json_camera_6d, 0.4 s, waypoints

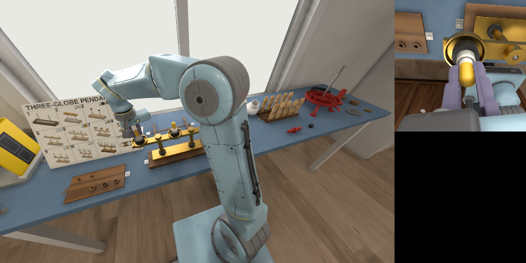R -248 10 526, -1 72 69, 82 -39 41, 16. Base. Camera 1428, 0 -72 -69
{"arm": {"position": [-0.248, 0.010, 0.526], "rotation": [-0.568, -0.573, 0.591, 0.823, -0.390, 0.412], "gripper": 0.016}, "base": [0.000, 0.000, 0.000]}

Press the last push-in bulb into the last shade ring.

{"arm": {"position": [-0.248, 0.009, 0.525], "rotation": [-0.568, -0.573, 0.591, 0.823, -0.390, 0.412], "gripper": 0.027}, "base": [0.000, 0.000, 0.000]}
